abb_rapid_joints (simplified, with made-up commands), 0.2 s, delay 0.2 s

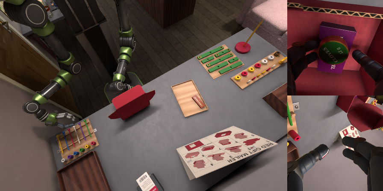R joints 56 -2 106 35 -90 -135, 419 -405 971, 47 75 -46, -36 64 68, 24, tips 0 -21 145, 12 20 146, -12 20 147. L joints -41 5 85 -37 -109 -52, 432 21 821, 16 0 -99, 0 100 0, 58, tips 0 38 145, 12 -37 146, -12 -37 147. Torso joints 709. Base. Camera 887 -32 1813, -41 11 -91, 50 86 -11
T_ROB_R: MoveAbsJ [55.8,-1.6,105.9,35.5,-90.0,-135.3], v10, fine, tool0;
T_ROB_R: g_MoveTo 23.9;
T_ROB_R: Set_thumb [0.0,-21.1,145.5];
T_ROB_R: Set_index [11.5,19.8,146.5];
T_ROB_R: Set_middle [-11.5,19.9,146.8];
T_ROB_L: MoveAbsJ [-40.6,5.3,84.5,-36.8,-108.9,-52.2], v10, fine, tool0;
T_ROB_L: g_MoveTo 57.9;
T_ROB_L: Set_thumb [0.0,37.8,145.1];
T_ROB_L: Set_index [11.5,-37.4,146.3];
T_ROB_L: Set_middle [-11.5,-36.9,146.9];
Set_torso [709.0];
Set_base [0.0,0.0,0.0];

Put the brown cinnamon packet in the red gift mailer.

T_ROB_R: MoveAbsJ [55.9,-1.6,106.0,35.5,-90.1,-135.3], v10, fine, tool0;
T_ROB_R: g_MoveTo 24.1;
T_ROB_R: Set_thumb [0.0,-21.5,145.4];
T_ROB_R: Set_index [11.5,19.9,147.2];
T_ROB_R: Set_middle [-11.5,20.0,146.8];
T_ROB_L: MoveAbsJ [-40.6,0.0,100.5,-39.6,-109.8,-59.7], v400, fine, tool0;
T_ROB_L: g_MoveTo 58.4;
T_ROB_L: Set_thumb [0.0,38.1,145.1];
T_ROB_L: Set_index [11.5,-37.7,146.7];
Set_base [-0.1,0.1,0.0];
